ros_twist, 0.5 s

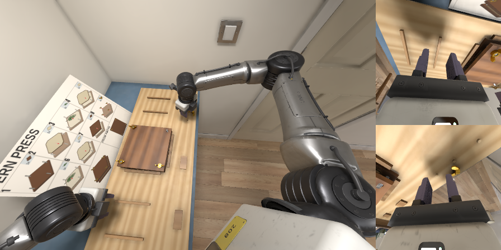R 490 -270 83, 0 0 -100, 21 -98 0, 33. L 363 193 113, 0 0 -100, 71 -71 0, 40. Base. Camera 209 -42 605, 36 -31 -88, -65 -76 0

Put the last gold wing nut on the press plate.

right_twist: {linear: {x: 0.002, y: -0.070, z: -0.014}, angular: {x: 0.01, y: 0.00, z: -0.06}}
right_gripper: {position: 0.033}
left_twist: {linear: {x: 0.000, y: 0.000, z: 0.000}, angular: {x: 0.00, y: 0.00, z: 0.00}}
left_gripper: {position: 0.040}
cmd_vel: {linear: {x: 0.000, y: 0.000}, angular: {z: 0.000}}
